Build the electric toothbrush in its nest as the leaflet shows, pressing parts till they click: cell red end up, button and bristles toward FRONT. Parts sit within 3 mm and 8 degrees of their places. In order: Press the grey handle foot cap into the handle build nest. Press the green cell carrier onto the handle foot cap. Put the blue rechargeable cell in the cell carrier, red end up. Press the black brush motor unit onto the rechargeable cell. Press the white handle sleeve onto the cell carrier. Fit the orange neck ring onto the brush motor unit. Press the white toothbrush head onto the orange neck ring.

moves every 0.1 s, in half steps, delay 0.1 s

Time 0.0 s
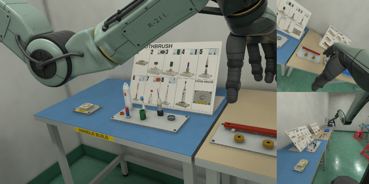C521 R553550365500600500574500568115t519487648i527625649m505626650r484626645e458523364

hold
Rm500498500
Ri497500500m500477498r500488501
Ri495500500m501448482r500451492
Ri493500499m502436455r502430465
Rm502455450r503441438
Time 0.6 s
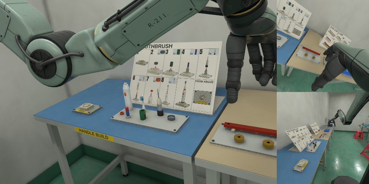C521 R553550365500600500574500568098t519487648i523624649m506584639r483591643e458523364

Rm502481465r503473446
Rr501495471
Rm500498492r500500491
Ri500501500m500500494
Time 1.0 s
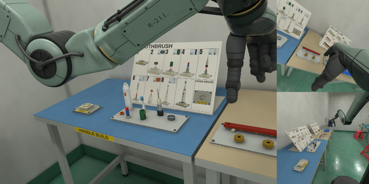C521 R553550365500600500574500568080t520487647i520621650m508553595r486548581e458523364

R496504509t500503501i500497500m500500496r500500499
R491512522t500507501i500493500
R483522539500498500500t500510501i500491500
R477530555t500511500i500491500
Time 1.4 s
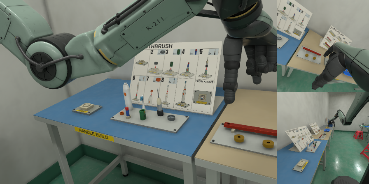C521 R553551367500600500574500568075t520490648i520617650m508553590r487548580e457524365

R473536565500496500500t500510500i500490500
R473536567501496498500t500510500i500490498
R474536567503496499500t500510500i500489492
R473538565502496501500t500510495i501490486
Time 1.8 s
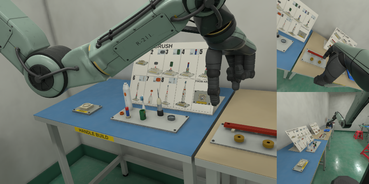C521 R547559382501600500572499570052t520505649i520601649m508553590r487548580e450531372

R473538565500494500500t501511488i502491483
R475536565501494498500t501510484i502492489
R473536565503496499500t501507486i501496495
R473536565503496499500t501506491i500496499
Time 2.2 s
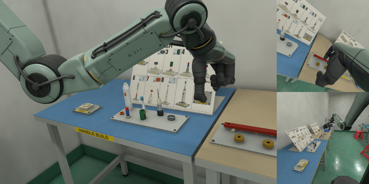C521 R541567396501600501569499572031t521520635i522589631m508553590r487548580e443537379

R473536567503494499500t501505496i500496500
R473536567503494499500
R473538565501494498500
R474538563500494500500t500501500
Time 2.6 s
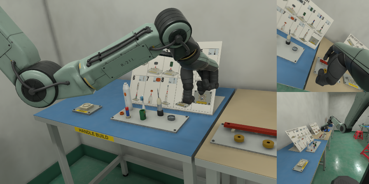C521 R535575411502600502566497575024t522525629i522584631m508553590r487548580e436541384

R476538564502494501500t500501500
R475538565503494499500
R473538565t500502500
R474540563503496499500
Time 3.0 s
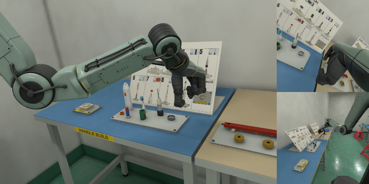C521 R530583423502600502563497578023t522526629i522584631m508553590r487548580e430543388

R474542563503494499500
R475544561
R475546559501496498500
R476546557501496498500
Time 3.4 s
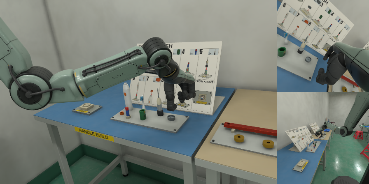C521 R524594439502600503560496580021t522528629i522584631m508553590r487548580e425545392

R477550553503496499500
R480554548
R485548533
R494536515501498498500
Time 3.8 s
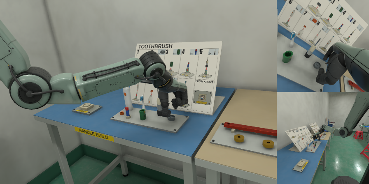C521 R519605450502600504558496581021t522528629i522584631m508553590r487548580e423546395

R498520506
hold
hold
R501500498
hold
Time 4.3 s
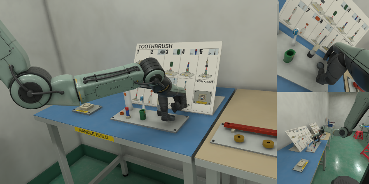C521 R519608451503600504558495582021t522528629i522584631m508553590r487548580e422546395

R500500500
hold
hold
R500508500t500502500i500497500
R500518500t500505500i501495500
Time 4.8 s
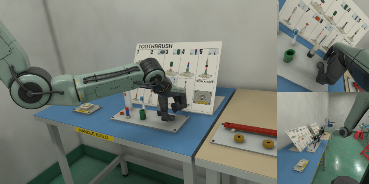C521 R519609451503600504558495582021t522528629i522584631m508553590r487548580e422546395

R500520500i501495500
R500514500i501495500
R500508500t500502500i500495500
Rt500502500i500495500
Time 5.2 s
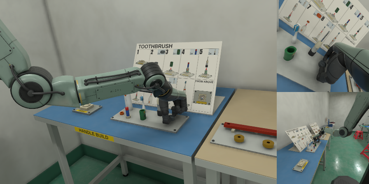C521 R519612451503600504558495582013t522533629i524578631m508553589r487548580e423546396

Rt500503500i500499500
Rt500500499i500498499
Rt501502498i501496498m500500497r500501497
Rt500504497i501493496m500500496r500500496
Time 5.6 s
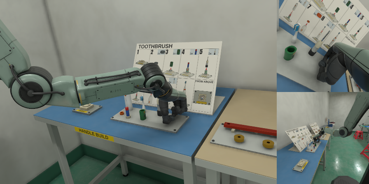C521 R519613451503600504558495582011t522534629i523576631m508552589r487548580e423546396

R499496502t501505498i501494497
R499482502t500506498i501493498m500500496r500500497
R497462501m500500496r500500497
R492428503m500500496r500500497
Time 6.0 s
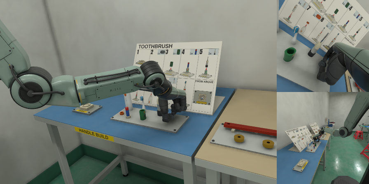C521 R519611452503600504558495582009t523535628i524575630m508553585r487548575e422546396

R485398507m500500496r500501497
R468386516m500500496r500501497
R448388523499498502500
R422406530m500501497r500501497
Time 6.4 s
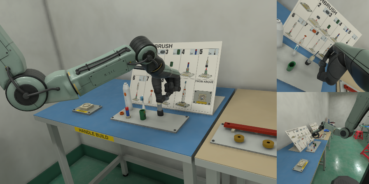C521 R514588454504600504558494582009t522535628i524575631m508553579r486549571e419547395

R403430536499498502500
R385458538
R376482538501498503500i501492497m500501499r500502498
R373502541501496503500
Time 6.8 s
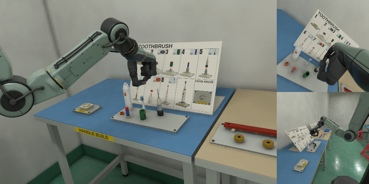C521 R492575461504600504557495582010t522535628i524575631m508554576r486550568e408550394

R376516545
R382528551
R388534558499498502500
R396538565
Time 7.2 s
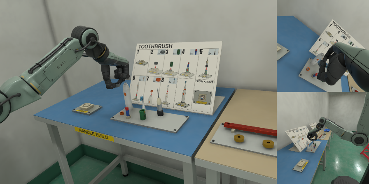C521 R465579472504600504556495583010t522535629i524575631m508554576r486552567e392552387

R403540570501498503500
R403544574501496503500
R404546577
R407550576
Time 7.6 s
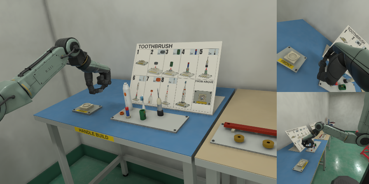C521 R446587485503600503555496584010t522535629i524575631m508554576r486552567e389552384

R409554570
R421556556
R439554541504498501500
R464546523
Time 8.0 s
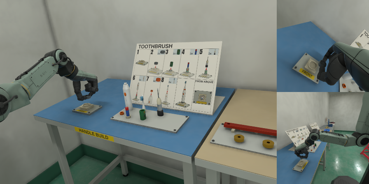C521 R425600501503600503554496584010t522535629i524575631m508554576r486552567e390552388

R486534508
R497518501
hold
hold
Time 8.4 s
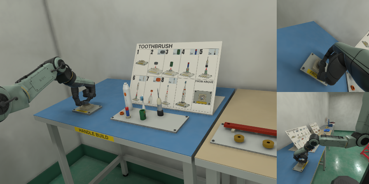C521 R422606503503600504554495584010t522535629i524575631m508554576r486552567e390552389

hold
hold
R503502499501502498500
R503504499503504499500
R501504498503504499500
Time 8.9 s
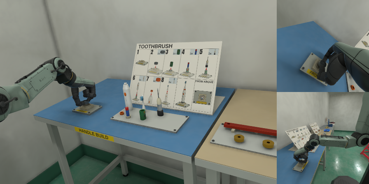C521 R422606503503600505554494584010t522535629i524575631m508554576r486552567e390552388

R500504500
R500508500
R500512500
hold
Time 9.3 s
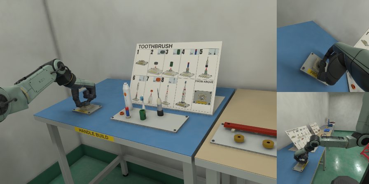C521 R422607503504600506555493583010t522535629i524575631m508554576r486552567e390552388

R500502500
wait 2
Rt500502499i501496498
R500500500t499500500i500499500
R500494500t500499500i500501500
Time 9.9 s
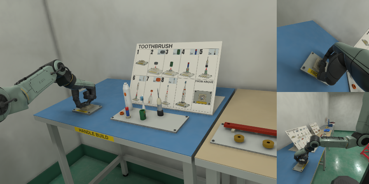C521 R422608503504600506555493583010t522535628i524575631m508554576r486552567e390552388

R501486503
R501484503t500499500i500501500
R499486502t500498500
Rt500497500i500502499
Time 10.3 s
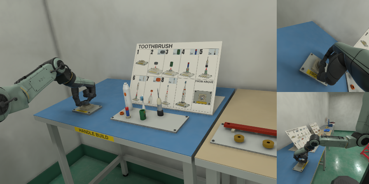C521 R422605503504600506556493583013t522534629i523577632m508554576r486552567e390552388

hold
Rt500499500i499502500m500499503r500499502
Rt500501500i500501500m500498508r500497507
Rt500502500i500498500m500498513r500497512
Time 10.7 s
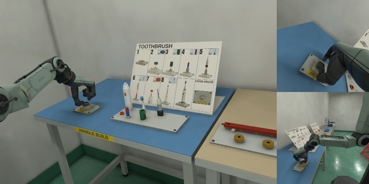C521 R422605503504600506555493583016t522531629i523579631m508554578r486551568e390552388

Rt500505500i501494500r500498510
Rt500505500
Ri501495500
Rt500502500
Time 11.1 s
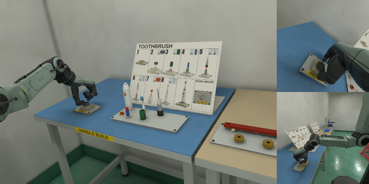C521 R422605503504600506555493583008t522536629i524574631m508552589r487549579e390552388

Rt500502500
Rt500502500
Rt500499500
R500502500t500501499i500497499m500500499r500500499
R500508500t500501500i499500500m500501500r500500501
R500512500t500503500i500501500
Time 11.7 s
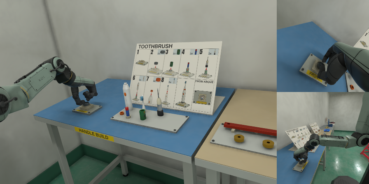C521 R422605503504600506555493583004t522538629i524571631m508552589r487549579e390552388

R502514501t500502500m500500501r500500501
R500518500
R502518501
R502516501i500499500r500500499
